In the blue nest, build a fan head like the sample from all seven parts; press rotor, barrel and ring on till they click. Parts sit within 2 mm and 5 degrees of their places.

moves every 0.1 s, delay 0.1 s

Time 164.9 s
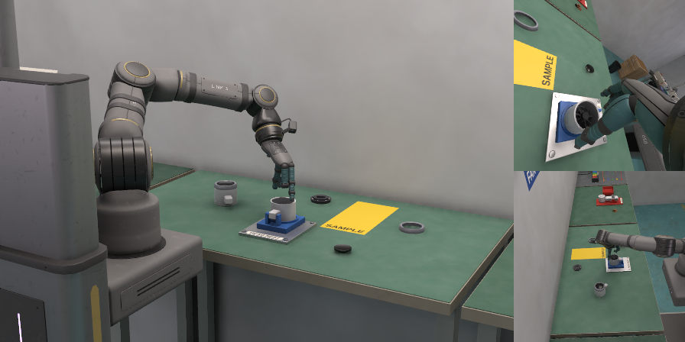C515 R517625666500600500535500406060t513490603i513587604m505537566e436563656

Rm500499497
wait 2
R500499500500499500500t500502500i500499500
R501493502500497500500t500509501i500495501
R504487507501494498500t500509501i500495500
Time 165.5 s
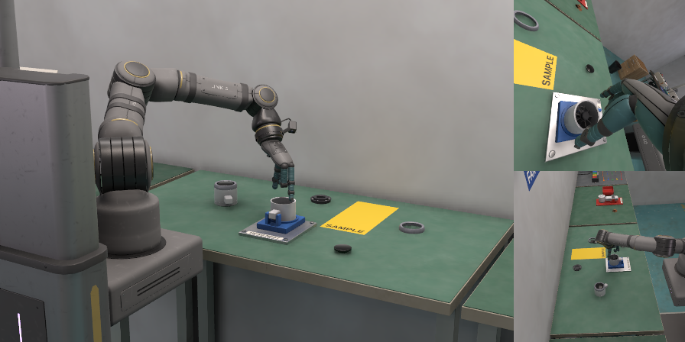C515 R517624666500600500536500407054t513493604i513583606m505536563e435562656

R511487521503486495500t500507501i500498500
R518492536505478492500i500501499
R524499548506474491500i500502498e501508504
R527506553507473491500
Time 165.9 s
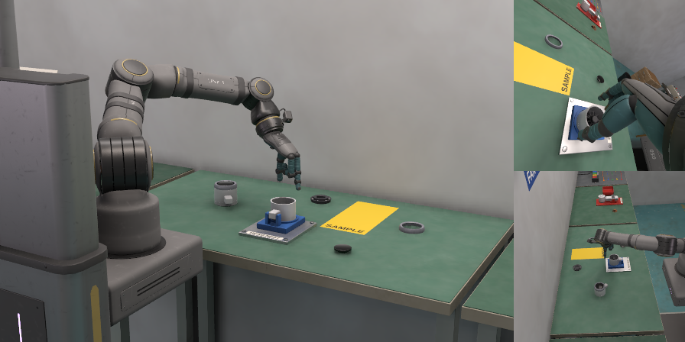C515 R523621677508600506557500418045t513500605i513578607m505536563e435562656

R528512555508473491500
R528516555509473492500t500505500i500499500
R528520555509474493500t499500500i500499500
R528523553509474494500t500499500
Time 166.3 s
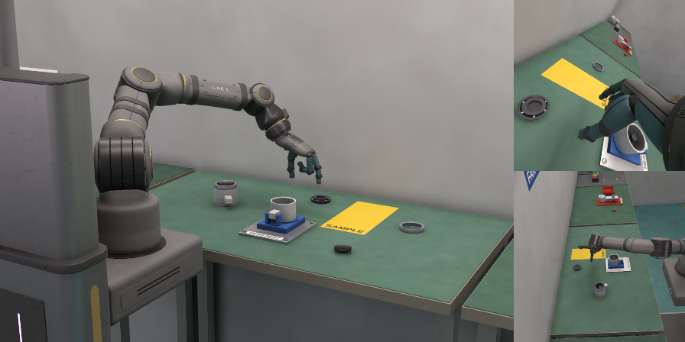C515 R533626698513597518581500442043t513502605i513579605m505536563e441567658

R525527546510476495500
R521528537509479496500
R513526524506486498500
R507522512
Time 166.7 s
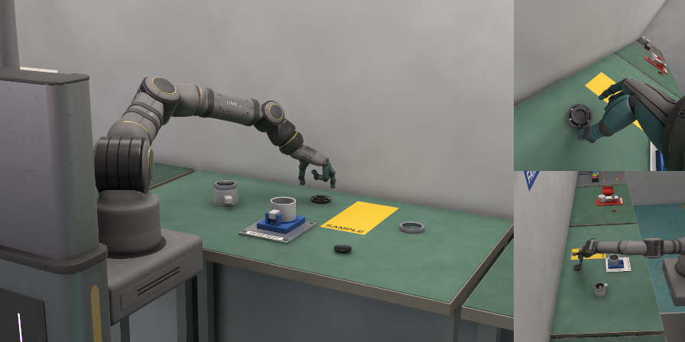C515 R541636713512594531594500465045t513500605i513578605m505536563e449573659

R502513503
R501506500501500500500
hold
hold
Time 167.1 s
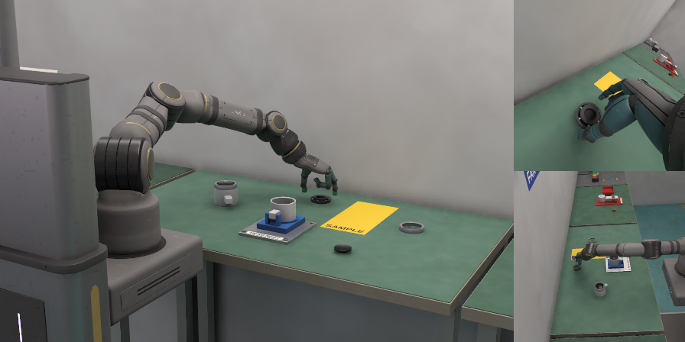C515 R542639714511594532594500466045t513500605i513578605m505536563e450575660

hold
R502503501i500498500
R503506502t500505501i500494501m500500498
R503509501t500501500i500499500m500500499
R502510500t500501500i500498500
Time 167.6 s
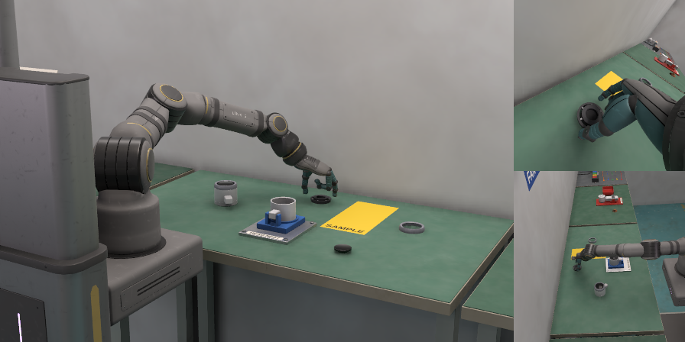C515 R542641714511594532594500466041t513502605i513575606m505536561e451576660

R501509500t500504500i500495500m500500499
R500507500t500499500i500501500m500500501
R500504499t500499500
hold
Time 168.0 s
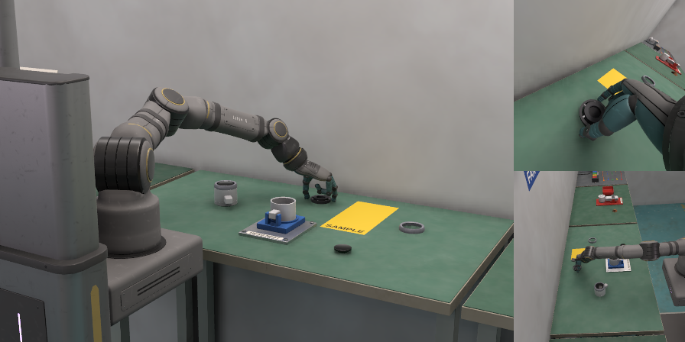C515 R543644715511594532594500466040t513503605i513575606m505536562e452578660

Rt499499499
Ri500498500
Rt499502500i500496500
Rt499505500
Ri500496500
Ri499496500
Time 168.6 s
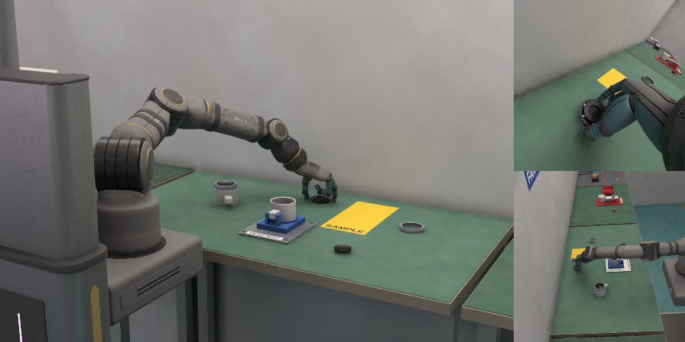C515 R542644714511594532594500466036t513505605i513572605m505536562e452578660

Rt500504500i500495500
Rt500504500
Rt500504500i500496500
Rt500504500i500495500
Rt500501500i500498500
Rt500505500i500494500m500500498
Rt500508500i501492500m500500497
hold
Rt499508499i500491499m500500497
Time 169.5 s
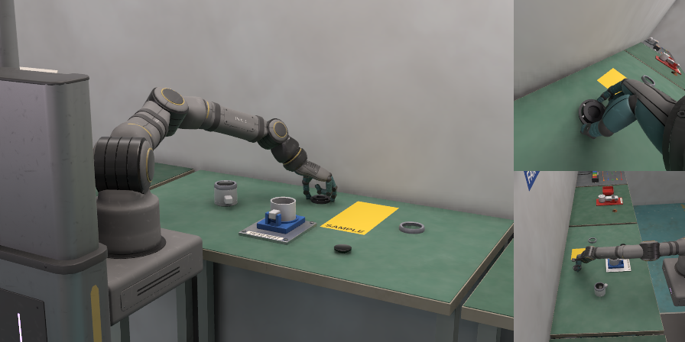C515 R542644714511594532594500466032t513508605i513569606m505536560e452578660

hold
Rt500508499m500500497
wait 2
R499493497m500500498
R497484493499500500500
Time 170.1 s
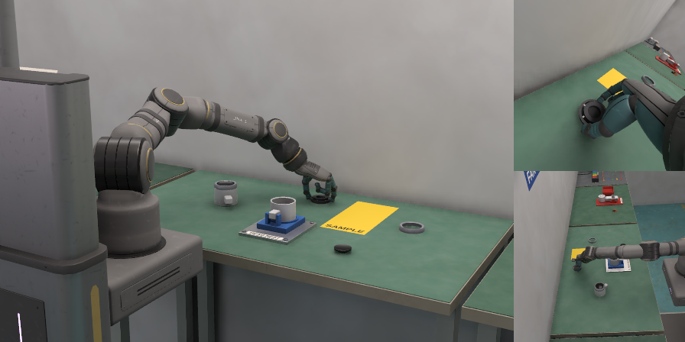C515 R542644714511594532594500466032t513508604i513569605m505536556e451577660

R492473482498500500500
R486469470497500501500m500501498
R481469460497500502500
R478473455497500502500
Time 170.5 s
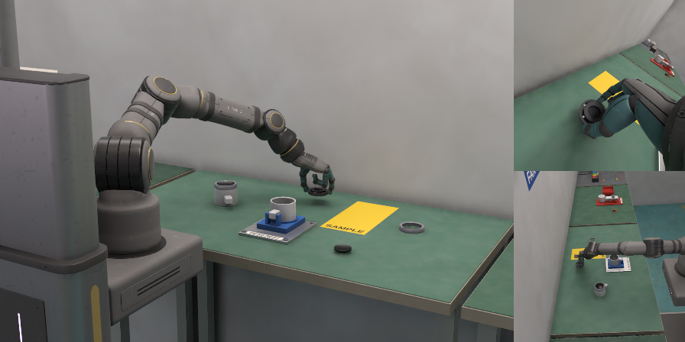C515 R539634707511595530594500466032t513508604i512569605m505537554e444565657

R476476452496500501500e469463481
R476479451496500501500e469467479
R476481450496501502500
R476483450496501502500
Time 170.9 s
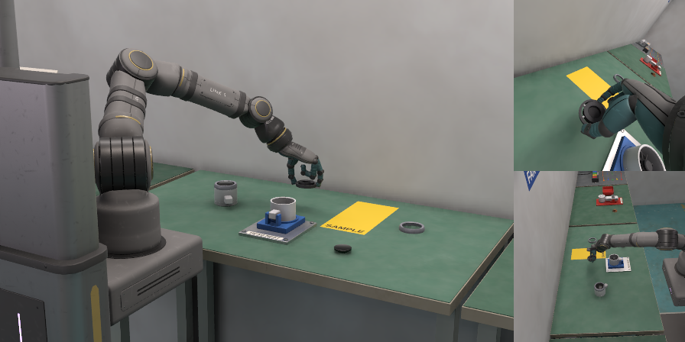C515 R530626689510596527594500467032t513508604i512569605m505538553e433552650

R476486450496500502500
R476491452496500502500
R480498459496500501500
R485505468496501501500
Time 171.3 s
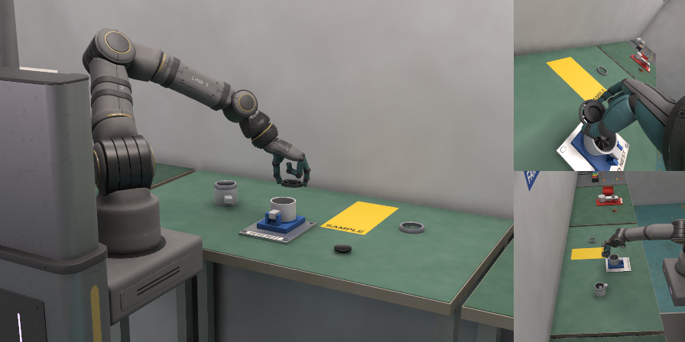C515 R520621671508597522594500466032t513508604i512569605m505538553e424543640

R492511482
R497513492
R500510498
hold
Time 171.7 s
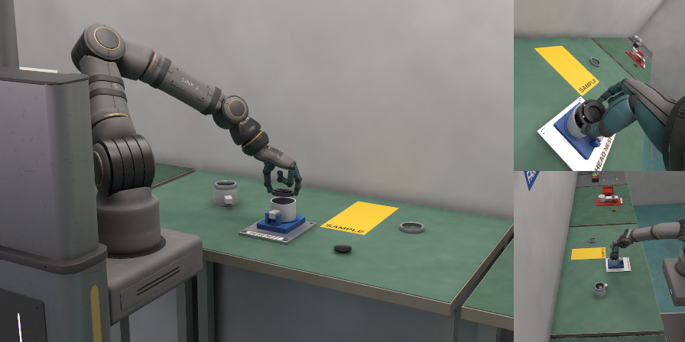C515 R517625665507598520594500466032t513508604i512569605m505538553e423543639

hold
hold
hold
R501501501502500500500
R500503501503500499500
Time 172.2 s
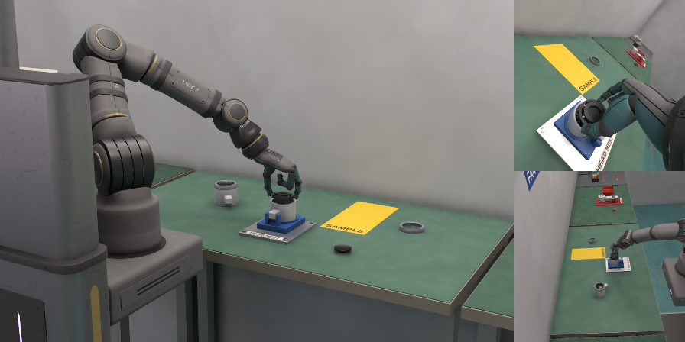C515 R517626665507598520594500466032t513508604i512569605m505538553e423543639

R500505501
R500506500
R501505500501500499500
R502503501503500499500
